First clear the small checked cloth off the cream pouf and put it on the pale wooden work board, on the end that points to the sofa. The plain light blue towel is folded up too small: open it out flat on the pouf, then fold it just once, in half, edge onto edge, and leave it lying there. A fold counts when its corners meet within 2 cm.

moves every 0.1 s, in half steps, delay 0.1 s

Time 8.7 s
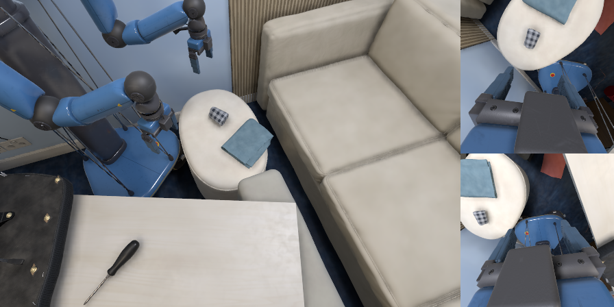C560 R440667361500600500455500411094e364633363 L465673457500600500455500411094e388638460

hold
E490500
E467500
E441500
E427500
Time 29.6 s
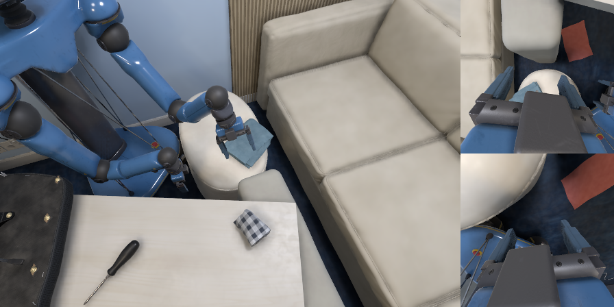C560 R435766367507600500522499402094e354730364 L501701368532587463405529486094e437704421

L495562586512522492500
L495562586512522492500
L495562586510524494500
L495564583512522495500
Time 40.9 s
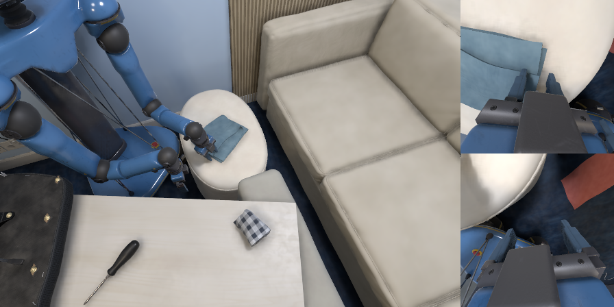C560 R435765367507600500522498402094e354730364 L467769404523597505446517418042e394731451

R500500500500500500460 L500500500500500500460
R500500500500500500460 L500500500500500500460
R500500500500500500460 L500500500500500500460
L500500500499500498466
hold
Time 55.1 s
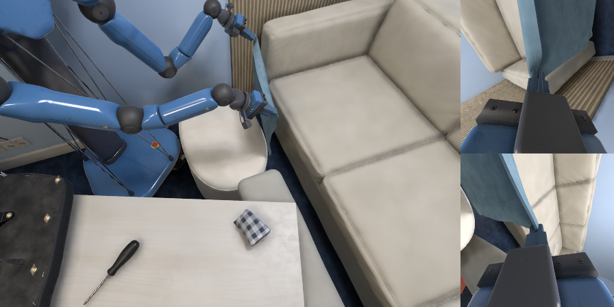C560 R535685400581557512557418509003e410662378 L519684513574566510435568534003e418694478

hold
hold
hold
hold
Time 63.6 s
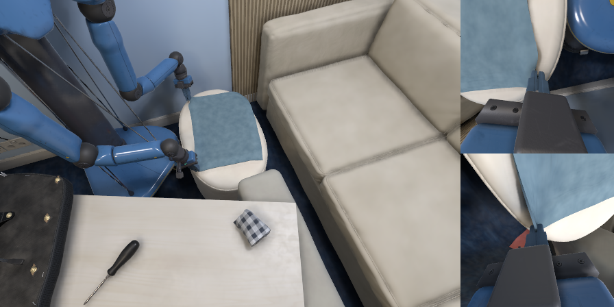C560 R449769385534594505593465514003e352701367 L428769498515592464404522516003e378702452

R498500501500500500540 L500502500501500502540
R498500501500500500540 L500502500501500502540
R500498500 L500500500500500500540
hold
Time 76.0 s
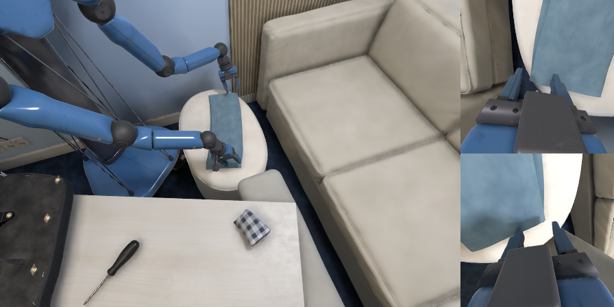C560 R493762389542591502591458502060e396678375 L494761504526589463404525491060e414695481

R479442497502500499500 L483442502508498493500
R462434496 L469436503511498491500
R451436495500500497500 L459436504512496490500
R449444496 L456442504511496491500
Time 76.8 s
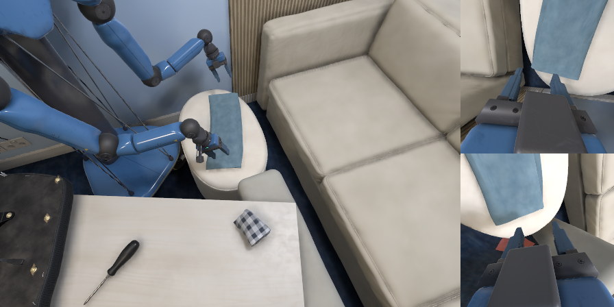C560 R480739388544590503590456502060e376692371 L482739506538590476407536491060e398701472

L498498501
hold
L500500500
hold
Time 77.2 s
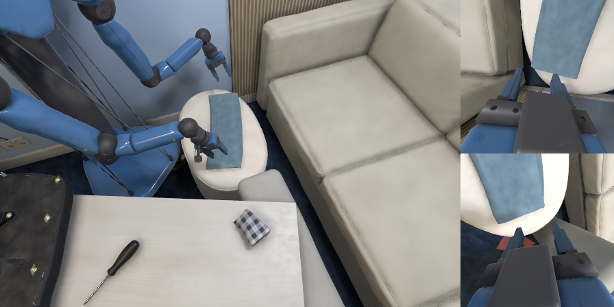C560 R479739388544590503590456502060e375693371 L482738506538590477407537491060e398701471

hold
hold
hold
hold
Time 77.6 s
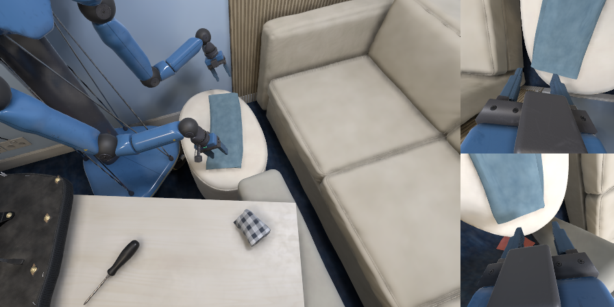C560 R479739388544590503590456502060e375693371 L482738506538590476407537491060e398701471

hold
hold
hold
hold
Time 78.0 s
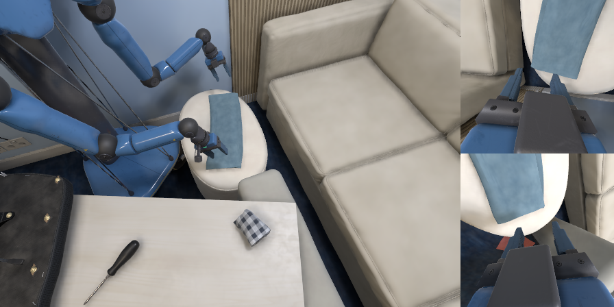C560 R479739388544590503590456502060e375693371 L482738506538590476407537491060e398701471

done
